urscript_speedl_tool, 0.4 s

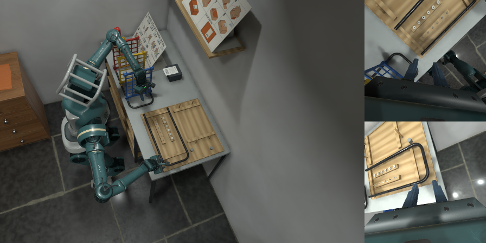R 107 1690 644, 42 83 37, 34 24 -91, 36. L -40 1591 1091, 18 97 -18, -56 -5 -83, 36. Base. Camera 1854, 12 86 50, 99 -14 0

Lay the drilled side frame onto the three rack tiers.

speedl(in_tool([0.046, 0.006, 0.152, 0.06, 0.01, 0.02]), a=5) # right
rq_move(173) # right
speedl(in_tool([0.059, 0.083, 0.193, 0.16, -0.29, 0.52]), a=5) # left
rq_move(172) # left
set_base([0.000, 0.000, 0.000])
